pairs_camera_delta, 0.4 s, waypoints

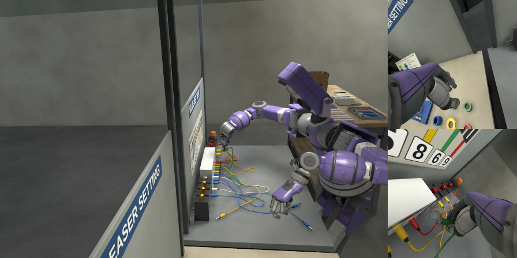R 212 127 1962, 23 86 46, -18 -43 89, 8, tips 14 33 124, 24 56 126, 7 56 125, -10 43 55. L 330 318 1123, 5 95 32, 92 -17 36, 26, tips 15 -26 124, 23 -67 126, 6 -68 125, -10 -40 66. Base. Camera 899, -5 -95 -32

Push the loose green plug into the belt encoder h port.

R: position x=+21 y=-10 z=+106 rotation rx=-1.8 ry=+11.6 rz=+9.3 grip=-8 thumb thumb_x=+2 thumb_y=+15 thumb_z=-4 index index_x=-2 index_y=-8 index_z=-3 middle middle_x=-1 middle_y=-7 middle_z=-3 ring ring_x=+0 ring_y=+0 ring_z=+0 | L: position x=+0 y=+0 z=+0 grip=-1 thumb thumb_x=+0 thumb_y=+0 thumb_z=+0 index index_x=+1 index_y=+0 index_z=+0 middle middle_x=+0 middle_y=+0 middle_z=+0 ring ring_x=+0 ring_y=+0 ring_z=+0 | base forward=+0 left=+0 turn_left=+0.0
